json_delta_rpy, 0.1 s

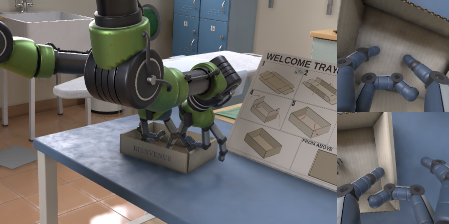R 524 -113 38, 26 2 -96, 7 -100 0, 22, tips 0 -23 143, 12 55 147, -12 -22 97. L 528 23 19, 24 3 -97, 31 -95 5, 13, tips 0 26 147, 12 -30 148, -12 21 91. Base. Camera -460 -764 504, 76 58 -30, 62 -78 5

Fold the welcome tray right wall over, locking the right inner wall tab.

{"right": {"grip": 0.04, "index": {"index_x": 0.0, "index_y": 1.0, "index_z": 1.0}, "middle": {"middle_x": 0.0, "middle_y": 0.7, "middle_z": 1.5}}, "left": {"grip": 0.19}}
